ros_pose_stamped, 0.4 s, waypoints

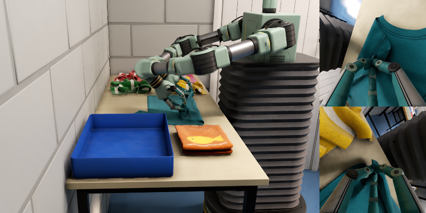R 367 -126 37, -81 -3 -59, -30 88 37, 3, tips 0 -5 146, 9 6 145, -9 8 146. L 441 164 45, -69 -2 -73, 39 83 -40, 2, tips 0 7 147, 7 -7 147, -9 -6 146. Base. Camera 619 1540 506, -6 -95 -31, -100 6 1
right_pose: {position: {x: 0.3672, y: -0.1255, z: 0.0369}, orientation: {x: 0.225, y: -0.863, z: -0.099, w: 0.440}}
right_gripper: {position: 0.0026}
right_thumb: {thumb_x: 0.0000, thumb_y: -0.0047, thumb_z: 0.1460}
right_index: {index_x: 0.0093, index_y: 0.0064, index_z: 0.1448}
right_middle: {middle_x: -0.0087, middle_y: 0.0082, middle_z: 0.1458}
left_pose: {position: {x: 0.4411, y: 0.1645, z: 0.0453}, orientation: {x: -0.266, y: -0.890, z: 0.117, w: 0.350}}
left_gripper: {position: 0.0024}
left_thumb: {thumb_x: 0.0000, thumb_y: 0.0067, thumb_z: 0.1466}
left_index: {index_x: 0.0071, index_y: -0.0068, index_z: 0.1470}
left_middle: {middle_x: -0.0091, middle_y: -0.0063, middle_z: 0.1457}
base: {forward: 0.0000, left: 0.0000, turn_left: 0.000}

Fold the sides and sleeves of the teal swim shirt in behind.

right_pose: {position: {x: 0.3552, y: -0.1215, z: 0.0391}, orientation: {x: 0.228, y: -0.872, z: -0.096, w: 0.422}}
right_gripper: {position: 0.0430}
right_thumb: {thumb_x: 0.0000, thumb_y: 0.0267, thumb_z: 0.1205}
right_index: {index_x: -0.0252, index_y: -0.0139, index_z: 0.1118}
right_middle: {middle_x: 0.0289, middle_y: -0.0165, middle_z: 0.1080}
left_pose: {position: {x: 0.4070, y: 0.1622, z: 0.0632}, orientation: {x: -0.268, y: -0.898, z: 0.108, w: 0.332}}
left_gripper: {position: 0.0465}
left_thumb: {thumb_x: 0.0000, thumb_y: -0.0270, thumb_z: 0.1201}
left_index: {index_x: -0.0301, index_y: 0.0175, index_z: 0.1069}
left_middle: {middle_x: 0.0280, middle_y: 0.0160, middle_z: 0.1086}
base: {forward: 0.0001, left: 0.0000, turn_left: 0.000}
